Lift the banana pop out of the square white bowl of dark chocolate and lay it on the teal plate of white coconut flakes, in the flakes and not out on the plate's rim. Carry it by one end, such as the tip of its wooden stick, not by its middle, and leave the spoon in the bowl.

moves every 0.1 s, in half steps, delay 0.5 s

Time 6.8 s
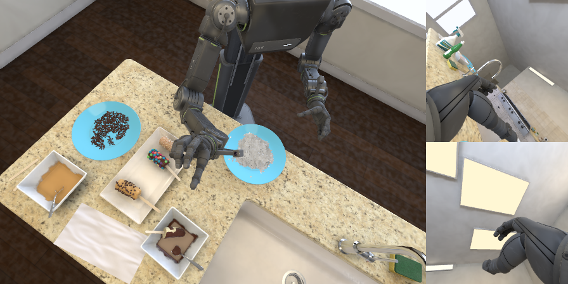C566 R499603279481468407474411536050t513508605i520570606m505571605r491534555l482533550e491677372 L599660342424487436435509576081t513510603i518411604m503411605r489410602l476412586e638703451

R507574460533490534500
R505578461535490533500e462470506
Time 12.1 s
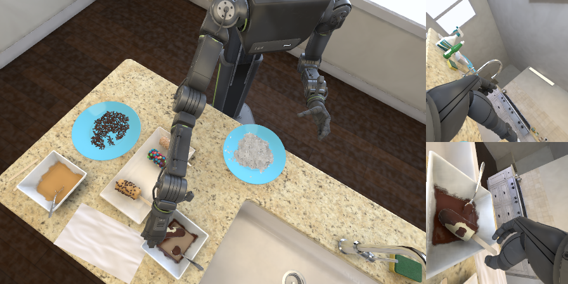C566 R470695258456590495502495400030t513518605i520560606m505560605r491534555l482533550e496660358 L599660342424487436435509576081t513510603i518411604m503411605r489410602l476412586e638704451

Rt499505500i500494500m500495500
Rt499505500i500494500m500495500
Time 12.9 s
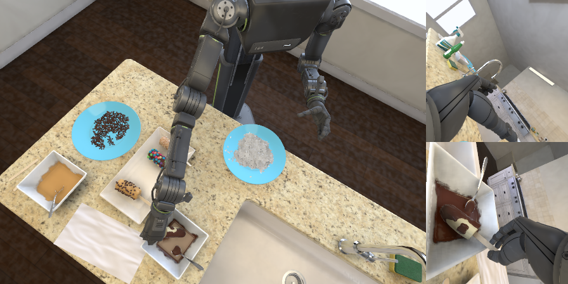C566 R470697258456590495502495400007t512528605i520546606m505548606r491534555l482533550e496660358 L599660342424487436435509576081t513510603i518411604m503411605r489410602l476412586e638704451

Rt504531482i494482491m499486490
Rt505534479i494480489m499485490r500500497l501500498
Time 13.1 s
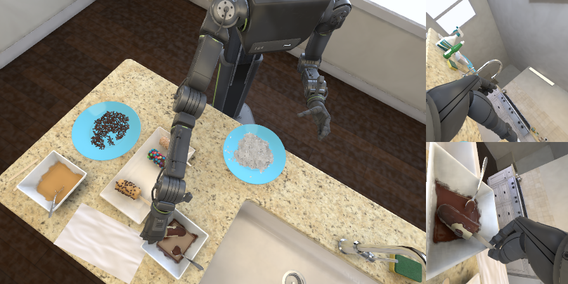C566 R470697258456590495502495400001t513530605i520543606m505545606r491534555l482533550e496660358 L599660342424487436435509576081t513510603i518411604m503411605r489410602l476412586e638704451

Ri495479489m499485490l501501498
Rt505532480i494480489r500500498
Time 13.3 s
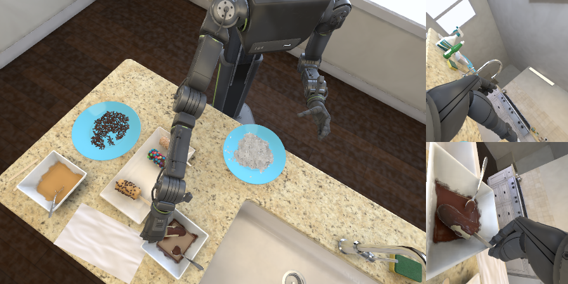C566 R470697258456590495502495400000t513532605i520543606m505543606r491534555l482533550e496660358 L599660342424487436435509576081t513510603i518411604m503411605r489410602l476412586e638704451

Rr500500498l500500498
Rr500500498l500500498
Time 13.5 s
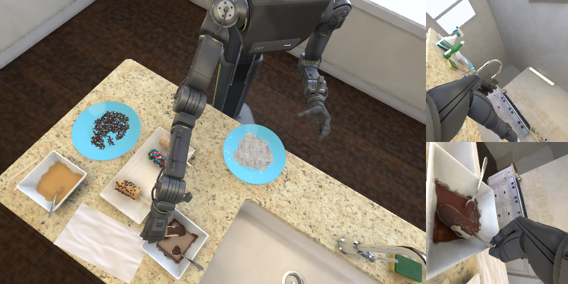C566 R470697258456590495502495400000t512533604i518542606m504543605r492534554l482533549e496660358 L599660342424487436435509576081t513510603i518411604m503411605r489410602l476412586e638704451

R501490503
R501478504r500500498l500500498
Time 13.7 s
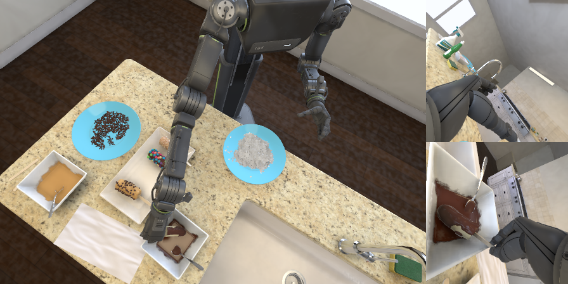C566 R470697258456590495502495400000t513534604i520542606m505543604r492534553l482533548e496660358 L599660342424487436435509576081t513510603i518411604m503411605r489410602l476412586e638704451

R503454505500498500500
R506430508499496497500
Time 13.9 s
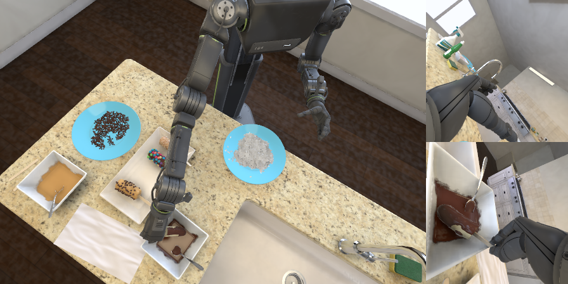C566 R470697258456590495502495400000t513534604i520542606m505543604r492534552l482534547e496660358 L599660342424487436435509576081t513510603i518411604m503411605r489410602l476412586e638704451

R512406515498492493500r500501498l500501499
R521388524496488486500
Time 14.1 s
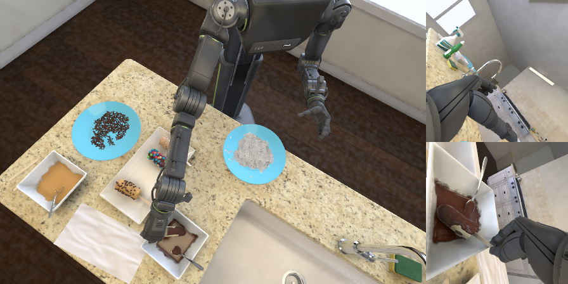C566 R470696258456590495502495400000t513534604i520542606m505543604r492534551l482534546e496659358 L599660342424487436435509576081t513510603i518411604m503411605r489410602l476412586e638704451

R536382537496484482500
R554388552496480480500
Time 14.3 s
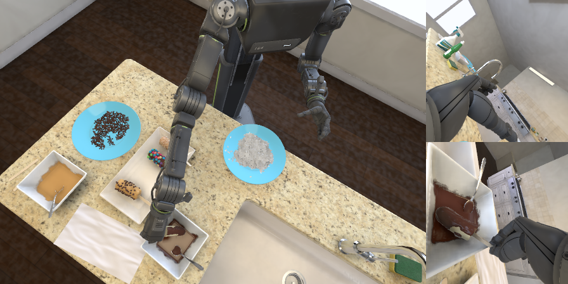C566 R470694258456590495502495400000t513534604i520542605m506543604r492534550l482534545e495659358 L599660342424487436435509576081t513510603i518411604m503411605r489410602l476412586e638704451

R568404567494480479500e470524526
R583428579494480479500e432514545
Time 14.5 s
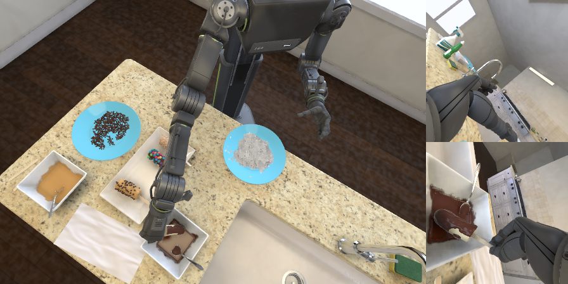C566 R470687259457590494503495400000t513534604i520542605m506543604r492534549l482534544e494659358 L599660342424487436435509576081t513510603i518411604m503411605r489410602l476412586e638704451

R593456588494480479500e406502559
R601482595497480478500e402494566
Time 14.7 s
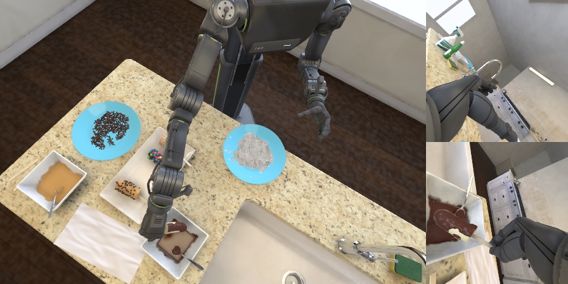C566 R473678261462592491507493400000t513534604i520542605m506543604r492535548l482534544e492659359 L599660342424487436435509576081t513510603i518411604m503411605r489410602l476412586e638704451

R604502598498478476500e412492567
R607514597498478476500e419486566
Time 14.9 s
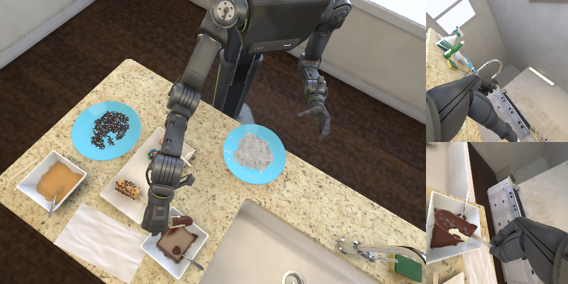C566 R478669266468594487513491401000t513534604i520542605m506543604r492535548l482534544e490661361 L599660342424487436435509576081t513510603i518411604m503411605r489410602l476412586e638704451

R605524594498478476500e424476563
R604532592498478476500e429466561
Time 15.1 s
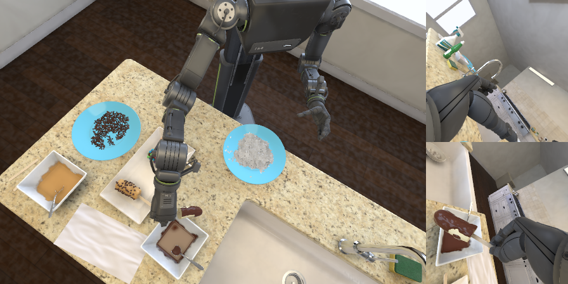C566 R485664272473595483517487402000t513534604i520542605m506543604r492535548l482534544e482662366 L600660342424487436435509576081t513510603i518411604m503411605r489410602l476412586e638704451

R602538593498478476500e441470556
R600544593498478476500e458486549
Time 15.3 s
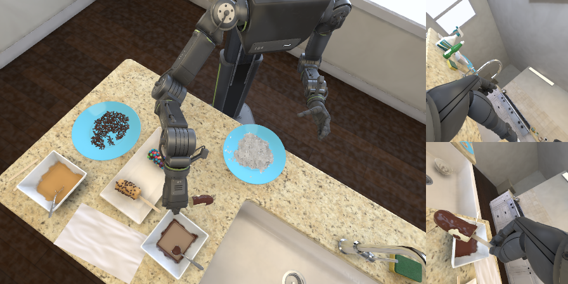C566 R493664280480596481522485404000t513534604i520542605m506543604r492535548l482534544e474662371 L599660342424487436435509576081t513510603i518411604m503411605r489410602l476412586e638704451

R598548592498478476500e472506545
R597552587498480476500e484520541
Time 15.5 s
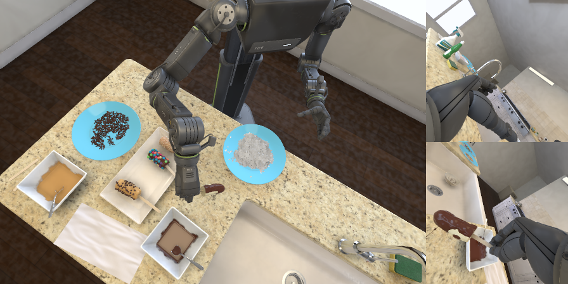C566 R502666287487597478527482405000t513534604i520542605m506543604r492535548l482534544e468660377 L599660342424487436435509576081t513510603i518411604m503411605r489410602l476412586e638704451

R596556585496480475500e493532540
R594562584496480475500
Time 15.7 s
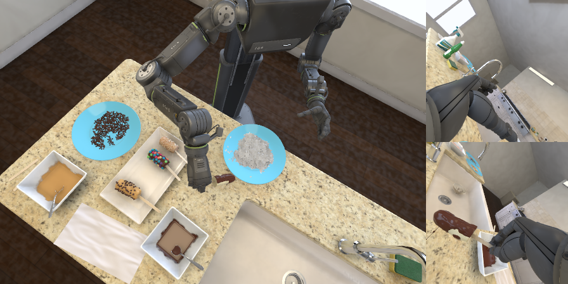C566 R511669294494597476531479407000t513534604i520542605m506543604r492535548l482534544e462657382 L599660342424487436435509576081t513510603i518411604m503411605r489410602l476412586e638703451

R590568583495478477500
R585572579497478478500
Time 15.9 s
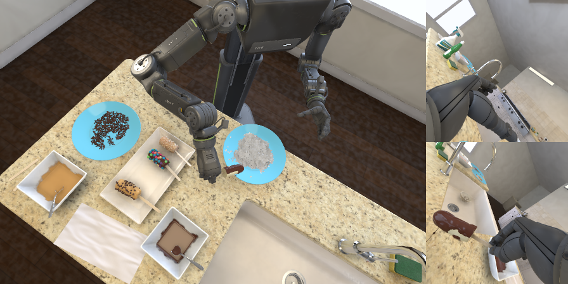C566 R519673302502597475536476410000t513534604i520542605m506543604r492535548l482534544e460657386 L599660342424487436435509576081t513510603i518411604m503411605r489410602l476412586e638704451

R576572570496482480500
R564570560497486484500
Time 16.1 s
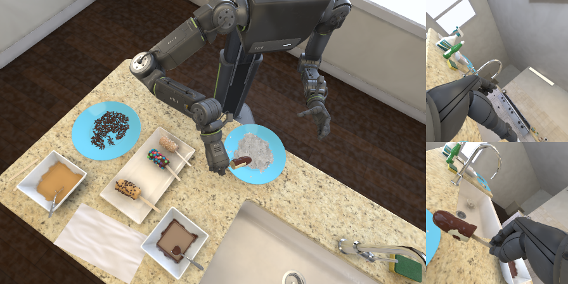C566 R527677309509596475539473412000t512534604i520542605m506543604r492535548l482534544e459659389 L599660342424487436435509576081t513510603i518411604m503411605r489410602l476412586e638704451

R550564546497490489500
R537554534
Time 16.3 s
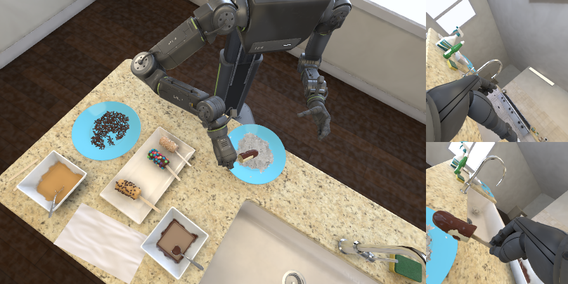C566 R535683315517595474542469415000t512534604i520542605m506543604r492535548l482534544e459663392 L599660342424487436435509576081t513510603i518411604m503411605r489410602l476412586e638704451

R524538523
R513520513
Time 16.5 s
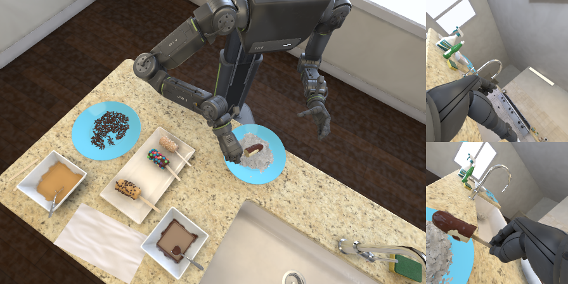C566 R541689322524594474545466418000t512534604i520542605m506543604r492535548l482534544e460668396 L599660342424487436435509576081t513510603i518411604m503411605r489410602l476412586e638704451

R504508506
R501502503
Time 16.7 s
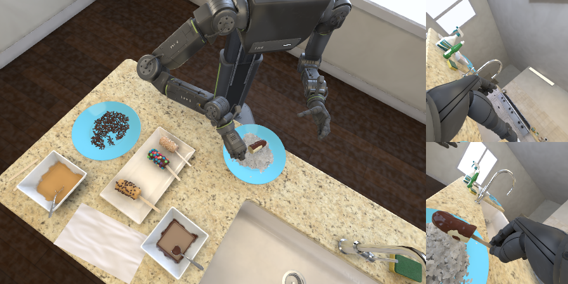C566 R546694326528592474546463419000t512534604i520542605m506543604r492535548l482534544e462672399 L599660342424487436435509576081t513510603i518411604m503411605r489410602l476412586e638704451

hold
hold
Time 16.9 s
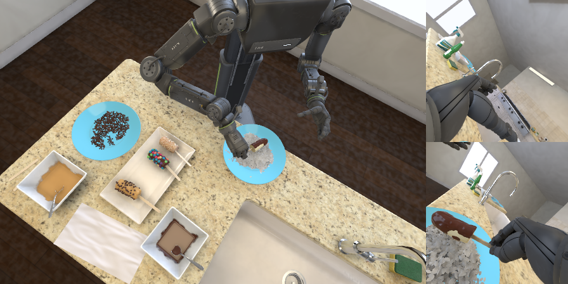C566 R548698328530592474547462420000t512534604i520542605m506543604r492535548l482534544e463675401 L599660342424487436435509576081t513510603i518411604m503411605r489410602l476412586e638704451

R503508499501500498500
R506520496503500497500t506532481i493480489m498486492r500501499l500501499
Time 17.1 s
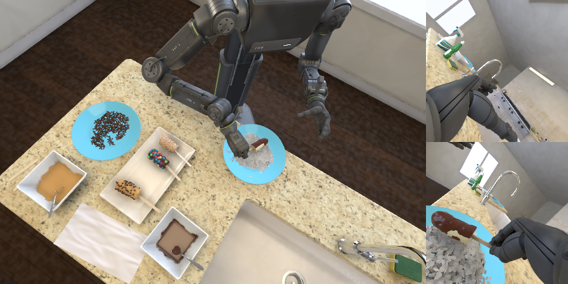C566 R549699328530592474547462420000t512534604i520542605m506543604r492535548l482534544e464676401 L599660342424487436435509576081t513510603i518411604m503411605r489410602l476412586e638704451

R506532494504500495500
R504538493504500495500
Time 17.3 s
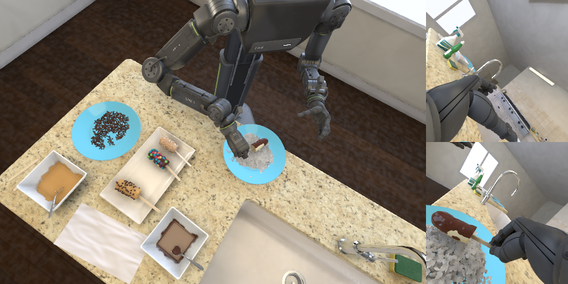C566 R549700328530592474547462420000t512534604i520542605m506543604r492535548l482534544e464676401 L599660342424487436435509576081t513510603i518411604m503411605r489410602l476412586e638704451

R504536495m498485490
R503532497
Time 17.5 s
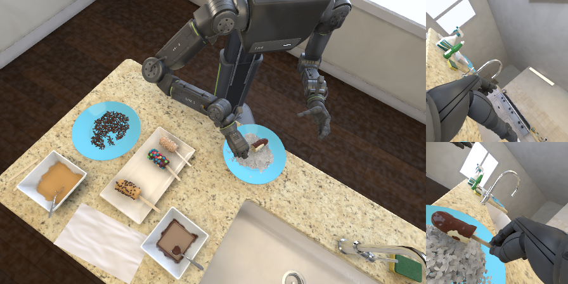C566 R549700328530592474547462420000t512534604i520542605m506543604r492535548l482534544e464676401 L599660342424487436435509576081t513510603i518411604m503411605r489410602l476412586e638704451

R502524501501500498500
R501516503
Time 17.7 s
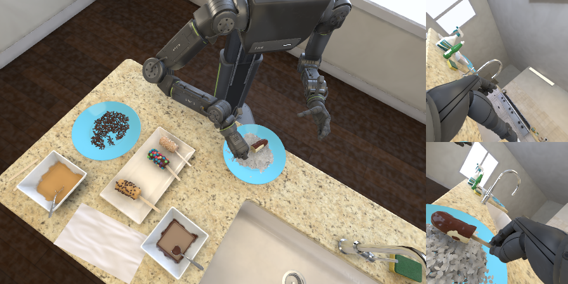C566 R550702327531592475546463420000t512534604i520541605m506543605r492535547l482535543e465677401 L599660342424487436435509576081t513510603i518411604m503411605r489410602l476412586e638704451

R501508503
hold
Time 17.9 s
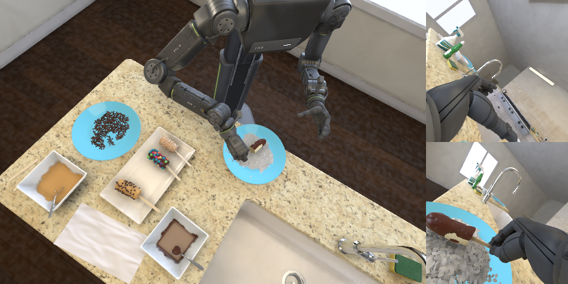C566 R550706327532592476546463419000t512534604i520541605m506543605r492536547l481535543e466678402 L599660342424487436435509576081t513510603i518411604m503411605r489410602l476412586e638704451

hold
hold
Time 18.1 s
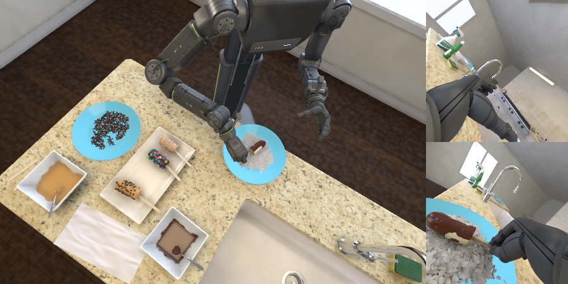C566 R550708326533592477546463419000t512534604i520541605m505543605r492536547l481535543e466679402 L599660342424487436435509576081t513510603i518411604m503411605r489410602l476412586e638704451

hold
hold
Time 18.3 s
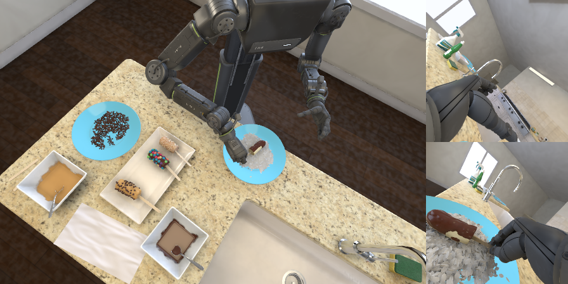C566 R550709326533591477546463419000t512534604i520541605m505543605r492536547l481535543e466679403 L599660342424487436435509576081t513510603i518411604m503411605r489410602l476412586e638704451

hold
Rt506527486i494484491m499487492
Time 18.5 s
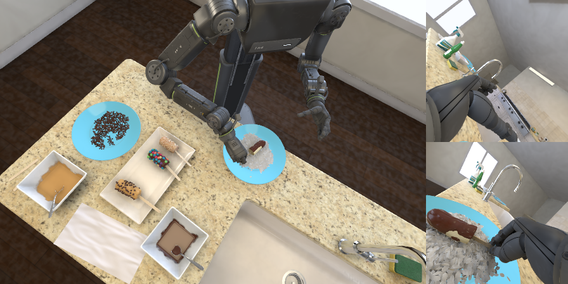C566 R550709326533591477546463419000t512534604i520541605m505543605r492536547l481535543e467680403 L599660342424487436435509576081t513510603i518411604m503411605r489410602l476412586e638704451

Rt502511496i498494497m499495497
Rt500499500i500501500m500501500
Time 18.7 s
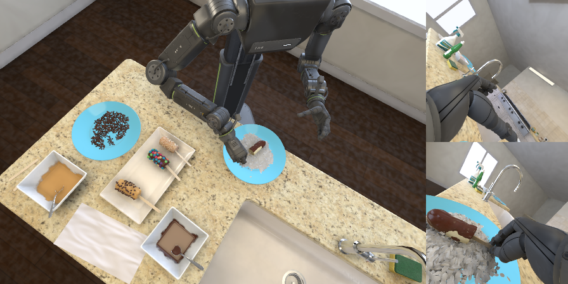C566 R550709326533591477546463419000t512534604i520541605m505543605r492536547l481535543e467680403 L599660342424487436435509576081t513510603i518411604m503411605r489410602l476412586e638704451

Rt500499500
Rt500499500i500502501m501502500
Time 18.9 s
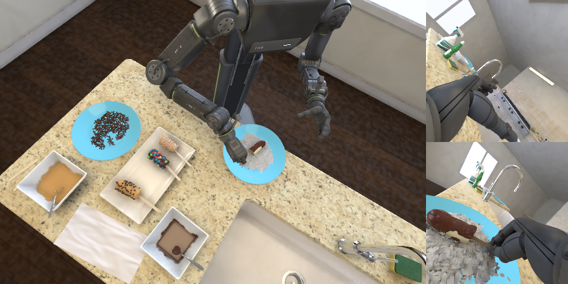C566 R550709326533591477546463419000t512534604i520541605m505543605r492536547l481535543e467680403 L599660342424487436435509576081t513510603i518411604m503411605r489410602l476412586e638704451

Rt500499500i500502500m500502500
Rt500496500i500506500m500505500r500500501l500500501
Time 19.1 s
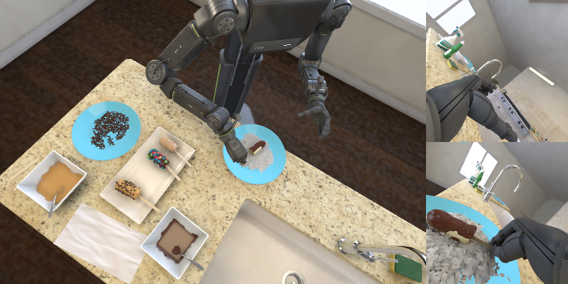C566 R550709326533591477546463419000t512533604i520541605m504543605r492536547l481535543e467680403 L599660342424487436435509576081t513510603i518411604m503411605r489410602l476412586e638704451

Rt501489500i499512500m500510500r500500503l500498502
Rt501487500i501515499m500513500r500499503l501497503
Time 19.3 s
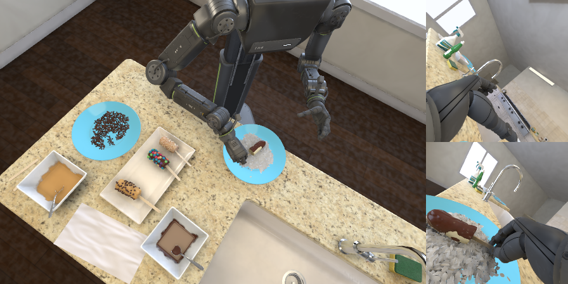C566 R550709326533591477546463419000t512531604i521543605m505545605r492536547l481535543e467680403 L599660342424487436435509576081t513510603i518411604m503411605r489410602l476412586e638704451

Rt501491500i500513499m500510500r500498506l500499503
Rt500496500r500500503l500500502
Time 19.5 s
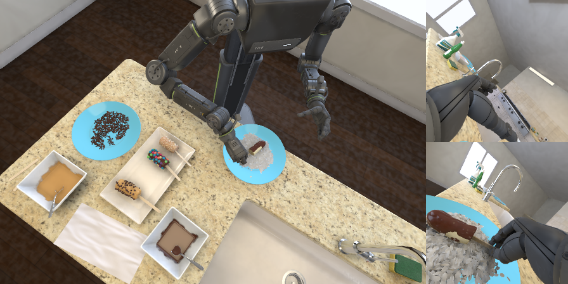C566 R550709326533591477546463419001t512531604i521544606m505546605r492536547l481535543e467680403 L599660342424487436435509576081t513510603i518411604m503411605r489410602l476412586e638704451

Ri499503500r500500503l500500502
Rr500500502
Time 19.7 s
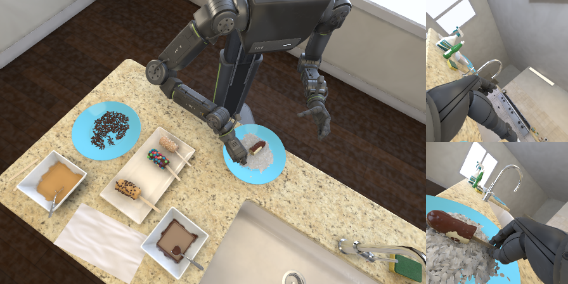C566 R550709326533591477546463419008t512528604i520547606m505550605r492535548l481535543e467680403 L599660342424487436435509576081t513510603i518411604m503411605r489410602l476412586e638704451

R499494502
R499486504r500500502l500500501
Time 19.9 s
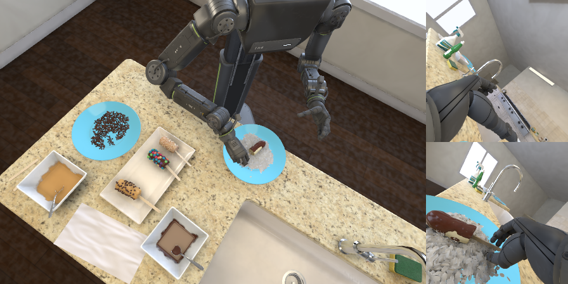C566 R550709326533591477546463419025t513520604i521557605m505558605r492534550l482533545e467680403 L599660342424487436435509576081t513510603i518411604m503411605r489410602l476412586e638704451

R496470507r500500502l500500501
R493452508
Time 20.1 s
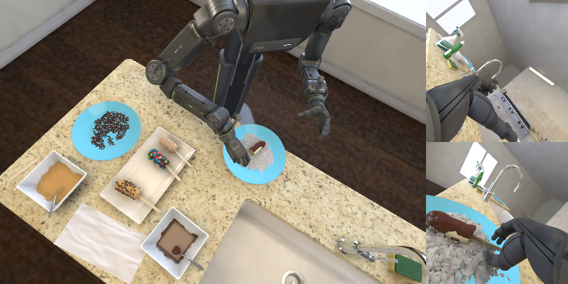C566 R550709326533591477546463419028t513519604i520560605m505560605r492535553l481534547e467680403 L599660342424487436435509576081t513510603i518411604m503411605r489410602l476412586e638704451

R490432511l501500502
R487414513
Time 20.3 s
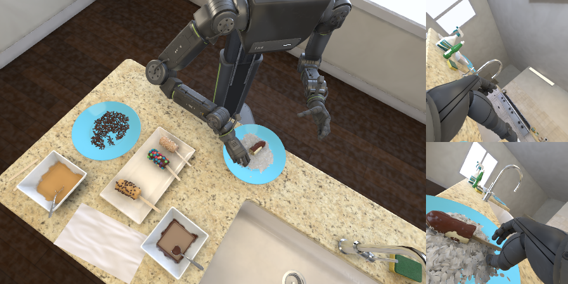C566 R550709326533591477546463419028t513519604i520560605m505560605r492534554l482533547e466679403 L599660342424487436435509576081t513510603i518411604m503411605r489410602l476412586e638704451

R487412513
R487418513
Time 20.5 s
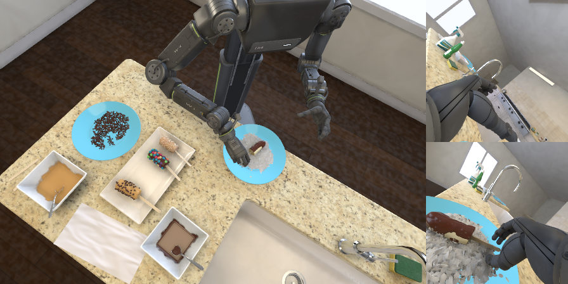C566 R550708327533591477546463419028t513519604i520560605m505560605r492534555l482533548e466679402 L599660342424487436435509576081t513510603i518411604m503411605r489410602l476412586e638704451

R490434511
R493446508
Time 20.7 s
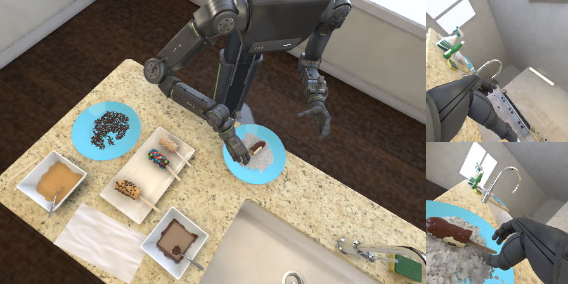C566 R549703327533591477545463419028t513519604i520560605m505560605r492534556l482533549e464676402 L599660342424487436435509576081t513510603i518411604m503411605r489410602l476412586e638704451

R496464505
hold
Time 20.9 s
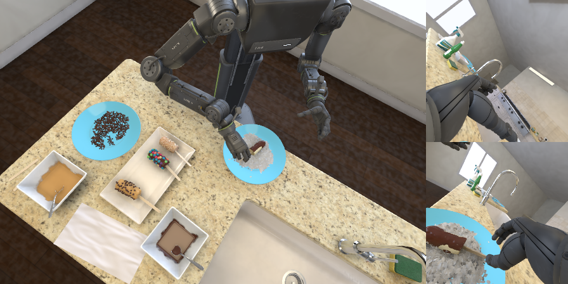C566 R548695328533591477545463419028t513519604i520560605m505560605r492534556l482533550e462673401 L599660342424487436435509576081t513510603i518411604m503411605r489410602l476412586e638704451

hold
hold
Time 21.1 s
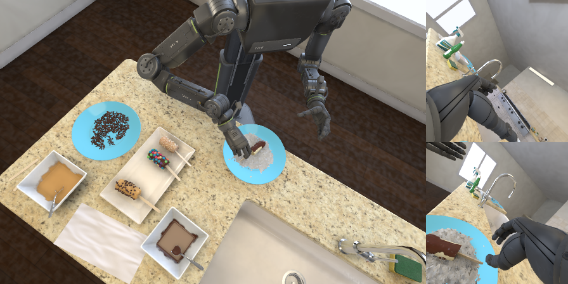C566 R546689329533591477546463419028t513519604i520560605m505560605r492534556l482533550e460669399 L599660342424487436435509576081t513510603i518411604m503411605r489410602l476412586e638704451

hold
hold
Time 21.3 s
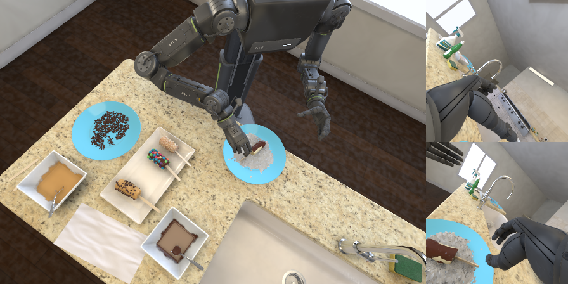C566 R546686329533591477546463419028t513519604i520560605m505560605r492534556l482533550e459667399 L599660342424487436435509576081t513510603i518411604m503411605r489410602l476412586e638704451

hold
hold
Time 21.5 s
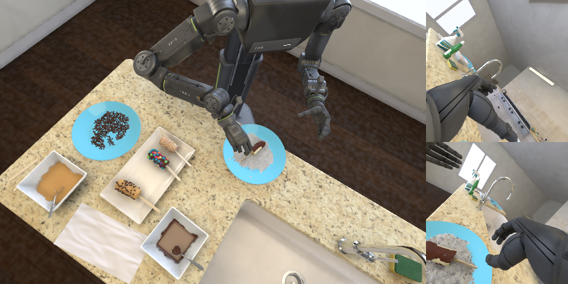C566 R546685329533591477546463419028t513519604i520560605m505560605r492534556l482533550e458667398 L599660342424487436435509576081t513510603i518411604m503411605r489410602l476412586e638704451

hold
hold
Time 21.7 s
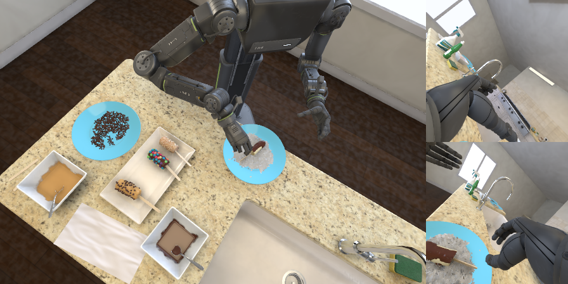C566 R546685329533591477546463419028t513519604i520560605m505560605r492534556l482533550e458667398 L599660342424487436435509576081t513510603i518411604m503411605r489410602l476412586e638704451

hold
hold
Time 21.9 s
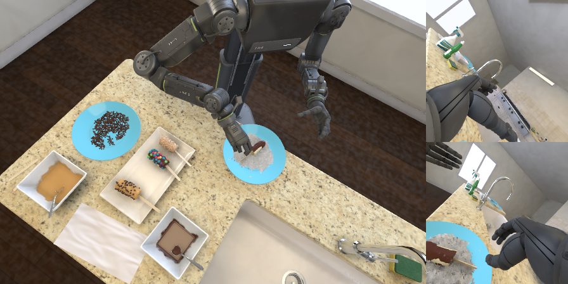C566 R546685329533591477546463419028t513519604i520560605m505560605r492534556l482533550e458667398 L599660342424487436435509576081t513510603i518411604m503411605r489410602l476412586e638704451

hold
hold
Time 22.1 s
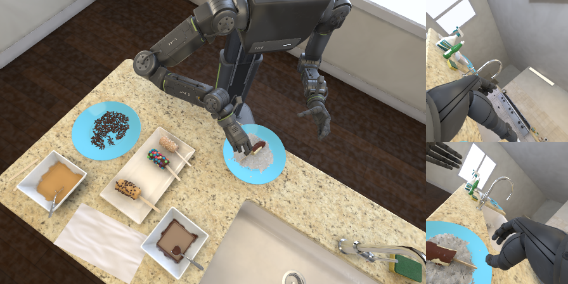C566 R546685329533591477546463419028t513519604i520560605m505560605r492534556l482533550e458667398 L599660342424487436435509576081t513510603i518411604m503411605r489410602l476412586e638704451

hold
hold
